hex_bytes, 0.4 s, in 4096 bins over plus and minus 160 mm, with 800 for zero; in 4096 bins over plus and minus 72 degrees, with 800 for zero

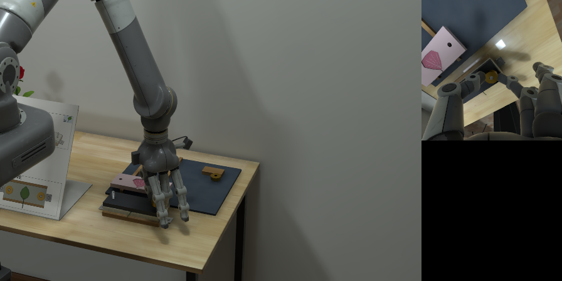R -123 979 1526, -1 100 0, 50 1 -86, 23, tips 0 -25 176, 30 94 177, 0 21 178, -30 101 174. Camera 1801, 1 47 88, 100 -2 0

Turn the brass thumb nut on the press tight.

7F37F78017FC803CE7F28800800800800800800800800800800800800
